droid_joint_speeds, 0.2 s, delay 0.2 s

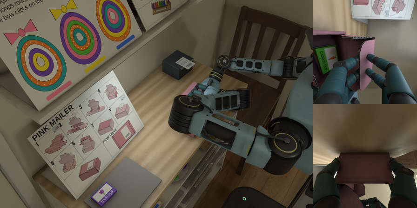R joints 27 36 -38 91 -86 69 19, 460 -67 37, -3 82 -58, -100 -4 -1, 101, tips 20 -59 133, 19 58 133, -19 59 132, -19 -61 132. L joints 94 14 -114 123 -155 98 120, 468 11 157, 89 4 -46, 46 2 89, 3, tips 19 11 130, 19 -8 132, -19 -10 131, -19 9 128. Torso joints 699. Base. Camera 46 809 1066, 41 -54 -73, -80 -60 -1

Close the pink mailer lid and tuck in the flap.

[0.01, 0.01, 0.01, 0.03, 0.00, 0.01, 0.03, 0.22, 0.000, 0.000, 0.000, 0.000, 0.000, 0.000, 0.000, 0.000, 0.000, 0.000, 0.000, 0.000, 0.11, -0.05, -0.11, -0.03, 0.13, -0.14, 0.10, 0.81, -0.002, 0.059, 0.001, 0.000, -0.074, -0.003, 0.000, -0.063, -0.001, 0.000, 0.069, 0.008, -0.014, 0.000, 0.000, 0.00]
